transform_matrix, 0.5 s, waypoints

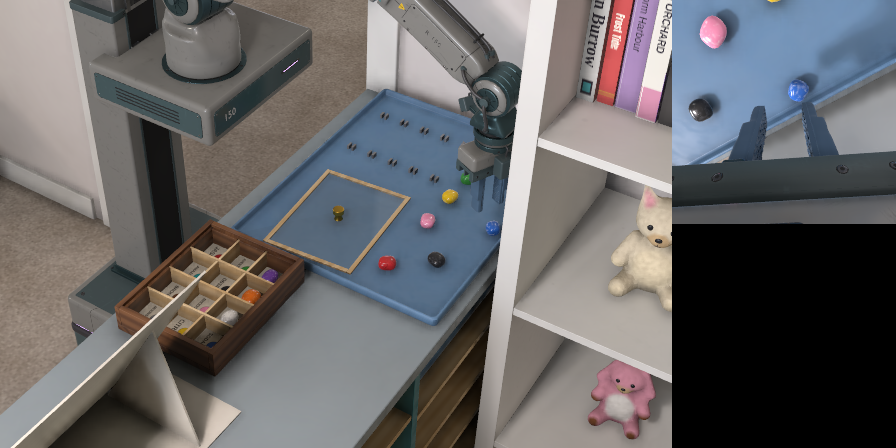R 712 -57 85, 0 1 -100, 45 90 1, 33. Base. Camera 1302 -1418 1291, -42 63 -65, 84 55 0
matrix: -0.895 0.446 0.002 0.712 0.446 0.895 0.005 -0.057 0.000 0.006 -1.000 0.085; gripper: 0.033
base: 0.000 0.000 0.000

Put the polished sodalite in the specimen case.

matrix: -0.901 0.433 0.006 0.721 0.433 0.901 0.007 -0.041 -0.002 0.009 -1.000 0.074
